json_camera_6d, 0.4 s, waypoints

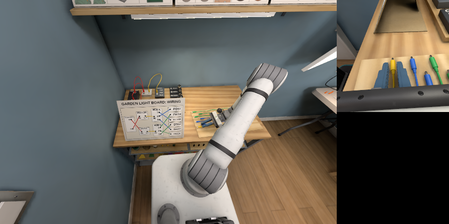R 262 95 842, -83 43 35, -16 -79 59, 16. Base. Camera 772, 0 -59 -80
{"arm": {"position": [0.262, 0.095, 0.842], "rotation": [-0.529, -0.437, -0.728, -0.159, -0.791, 0.590], "gripper": 0.016}, "base": [0.000, 0.000, 0.000]}

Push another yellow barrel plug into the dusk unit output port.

{"arm": {"position": [0.249, 0.109, 0.854], "rotation": [-0.530, -0.437, -0.727, -0.154, -0.793, 0.589], "gripper": 0.016}, "base": [0.000, 0.000, 0.000]}
